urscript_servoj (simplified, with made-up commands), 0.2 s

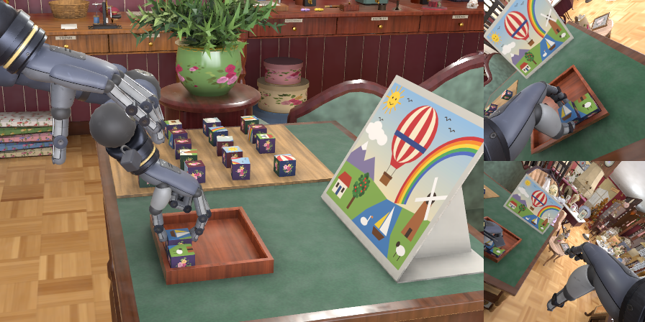R joints 76 60 -38 134 74 -92 47, 444 -195 313, 20 6 -98, 93 32 21, 96, tips 15 -12 123, 21 106 124, 4 106 125, -13 107 122, -28 104 102. L joints 67 30 -82 120 35 -105 100, 479 84 56, -1 -1 -100, -94 -33 1, 36, tips 15 -20 124, 24 -71 125, 7 -71 126, -10 -43 56, -22 -42 51. Torso joints 597. Camera 670 -951 578, -8 93 -35, 100 9 2
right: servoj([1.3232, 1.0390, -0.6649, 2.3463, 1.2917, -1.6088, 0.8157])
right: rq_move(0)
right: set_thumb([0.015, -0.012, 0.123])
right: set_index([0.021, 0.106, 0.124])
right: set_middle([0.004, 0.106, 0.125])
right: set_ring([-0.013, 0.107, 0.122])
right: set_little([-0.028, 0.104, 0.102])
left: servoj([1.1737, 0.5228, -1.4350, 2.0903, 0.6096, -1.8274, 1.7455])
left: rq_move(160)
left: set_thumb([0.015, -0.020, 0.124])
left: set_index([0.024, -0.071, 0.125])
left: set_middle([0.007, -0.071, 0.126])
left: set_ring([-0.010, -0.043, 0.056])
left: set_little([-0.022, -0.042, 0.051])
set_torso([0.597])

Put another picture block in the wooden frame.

left: servoj([1.1601, 0.5158, -1.4453, 2.0835, 0.5906, -1.8202, 1.7526])
left: rq_move(199)
left: set_thumb([0.016, -0.030, 0.122])
left: set_index([0.023, -0.066, 0.124])
left: set_middle([0.006, -0.066, 0.124])
left: set_ring([-0.010, -0.044, 0.056])
